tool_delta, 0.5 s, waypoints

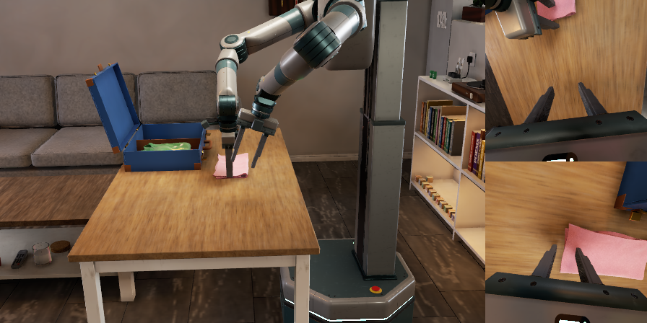R -65 671 1900, 0 99 10, -1 -10 99, 46. L -11 565 1700, -34 94 -1, 94 34 1, 60. Base. Camera 701, -1 32 95, 100 2 0

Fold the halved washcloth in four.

R499498516499500499500 L501500500500500500500 B500499500
